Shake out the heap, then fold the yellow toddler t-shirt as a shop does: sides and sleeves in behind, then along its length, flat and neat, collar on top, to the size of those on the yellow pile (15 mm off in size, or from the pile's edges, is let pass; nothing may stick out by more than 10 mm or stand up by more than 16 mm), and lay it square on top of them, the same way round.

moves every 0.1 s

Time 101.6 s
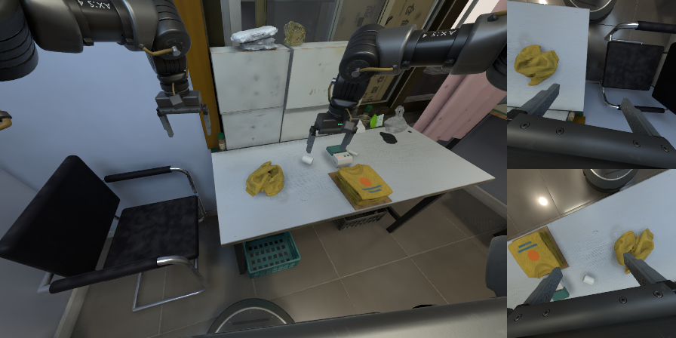C545 R562590364500600500400500491110e599505317 L449575367500600500400500491110e423498308

hold
B500500498
B500500491
B500500481
B500500472
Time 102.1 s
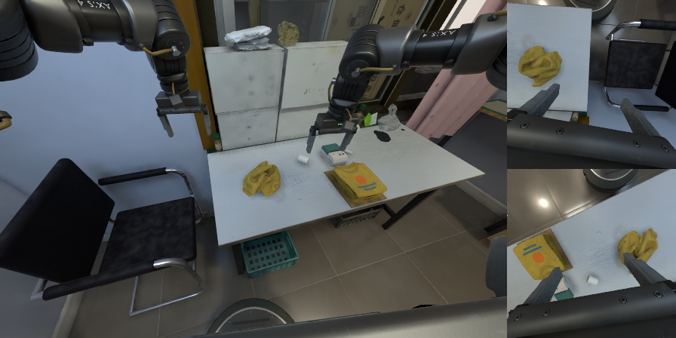C545 R562590364500600500400500491110e599505318 L449575367500600500400500491110e423498307

R503500499 L503499500 B500500464
B500500456
B500500448
L501500500 B500500441
B500500435
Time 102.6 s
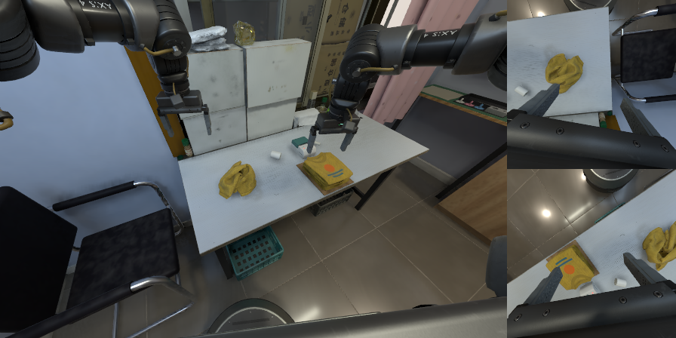C545 R563590364500600500400500491110e598505319 L449575367500600500400500491110e422498306

B500500431
R501500499 B500500426
R501500499 B500500422
L501499499 B500500421
B500500419
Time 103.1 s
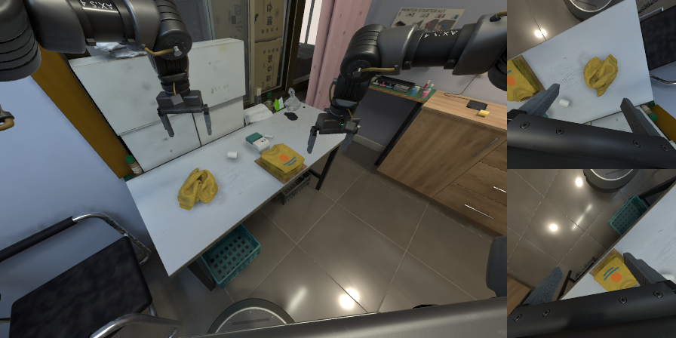C545 R563590364500600500400500491110e597505319 L449575367500600500400500491110e421498306

B500500418
B500500419
B500500420
B500500424
B500500428
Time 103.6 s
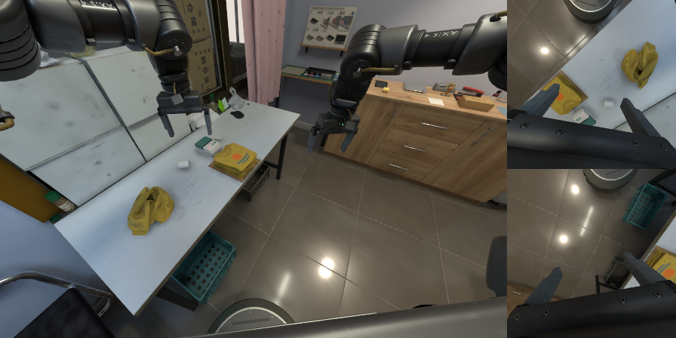C545 R563590364500600500400500491110e597505319 L449575367500600500400500491110e422498306

B500500433
B500500438
R499499500 B500500445
B500500451
L499500499 B500500459
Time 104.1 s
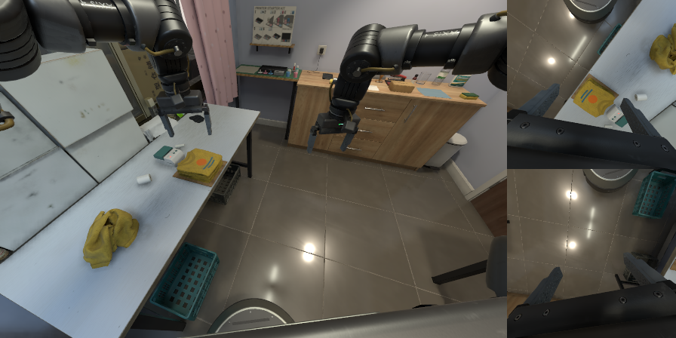C545 R563590364500600500400500491110e598505318 L449575367500600500400500491110e422498307

R498500500 L498500499 B500500467
B500500477
L498500500 B500500486
R498499500
L498500500 B506500499
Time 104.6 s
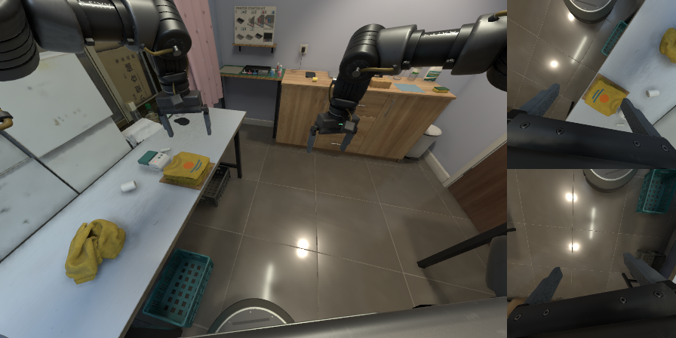C545 R562590364500600500400500491110e600505316 L449574367500600500400500491110e424498308

B517500500
R499501502 B529500500
B540500500
B549500501
B556500501
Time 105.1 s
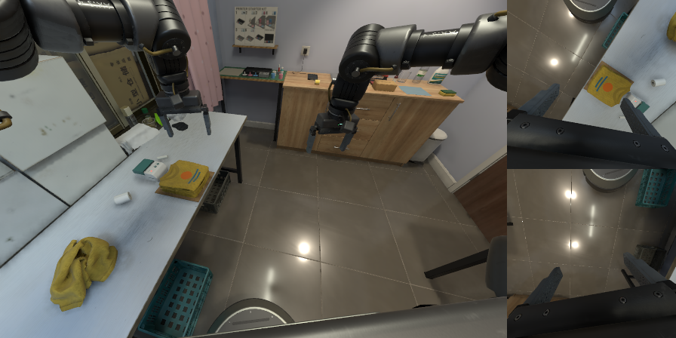C545 R562590364500600500400500491110e600505314 L448574367500600500400500491110e424498305

B560500500
B563500500
B563500500
B561500500
B554500500
